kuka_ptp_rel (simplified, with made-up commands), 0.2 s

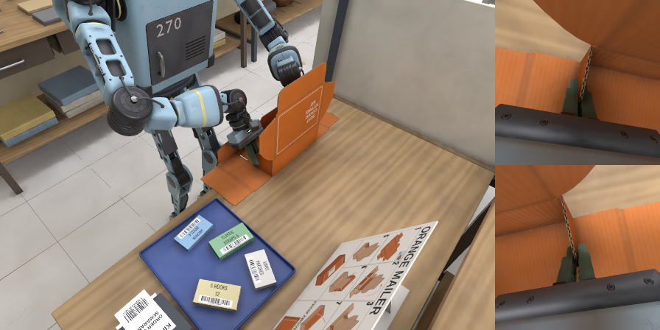R joints 75 21 -99 98 29 -74 -89, 473 -50 817, 52 1 -86, 2 -100 0, 6. L joints 34 30 -42 104 15 -76 -136, 491 200 809, 51 0 -86, -1 -100 0, 2. Torso joints 495. Base. Camera 965 -615 1582, -47 50 -73, 72 69 0

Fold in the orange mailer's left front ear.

R: PTP_REL {A1 0.54, A2 0.36, A3 0.58, A4 1.47, A5 1.57, A6 -1.39, A7 0.09}
R: GRIP(45.9)
L: PTP_REL {A1 -0.06, A2 0.02, A3 -0.01, A4 -0.03, A5 -0.05, A6 0.11, A7 0.04}
L: GRIP(0.0)
